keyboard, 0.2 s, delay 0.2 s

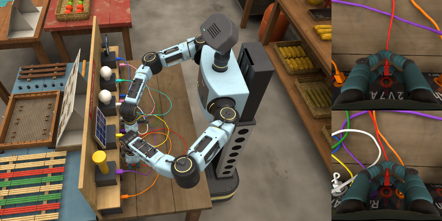R -175 1183 756, 0 100 0, 17 0 -99, 0, tips 19 -3 131, 19 6 132, -19 12 131, -19 -11 130. L -155 1184 592, 0 100 0, 13 0 -99, 0, tips 19 1 130, 19 -7 133, -19 -11 130, -19 11 130. Base. Camera 1229, 0 79 62, 100 0 0

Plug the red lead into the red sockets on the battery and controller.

R> a7 s1 L> a7
